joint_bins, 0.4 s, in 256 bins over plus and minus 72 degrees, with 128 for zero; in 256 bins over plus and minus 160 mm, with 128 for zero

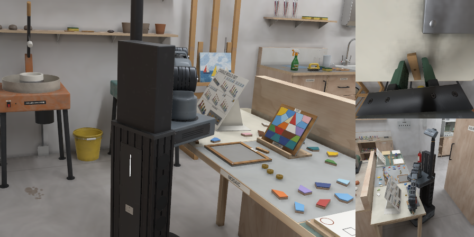R joints -47 72 52 0 57 149, 474 444 862, -1 0 -100, -98 22 1, 32. Torso joints 583. Base. Camera -1174 -1083 1426, 72 64 -27, 67 -74 5

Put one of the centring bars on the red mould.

128 128 128 128 128 128 0 128 128 128 128
